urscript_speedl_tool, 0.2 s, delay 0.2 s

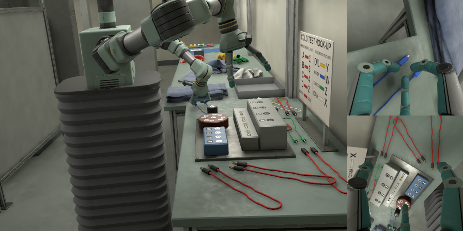R 210 243 1186, 26 97 -2, -96 26 10, 142, tips 0 -82 147, 71 41 147, -71 41 147. L 93 533 1965, -13 81 57, -18 -59 79, 26, tips 0 21 133, 18 -10 132, -18 -10 132. Base. Camera 561, -2 29 96, 100 8 0

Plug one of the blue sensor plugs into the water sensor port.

speedl(in_tool([-0.001, -0.001, 0.001, 0.00, 0.00, 0.00]), a=5) # right
rq_move(0) # right
set_thumb([0.000, 0.000, 0.000]) # right
set_index([0.000, 0.000, 0.000]) # right
set_middle([0.000, 0.000, 0.000]) # right
speedl(in_tool([-0.002, -0.014, 0.023, 0.01, -0.02, 0.03]), a=5) # left
rq_move(212) # left
set_thumb([0.000, -0.010, 0.000]) # left
set_index([-0.006, 0.003, 0.004]) # left
set_middle([0.011, 0.005, 0.000]) # left
set_base([0.000, 0.000, 0.00])
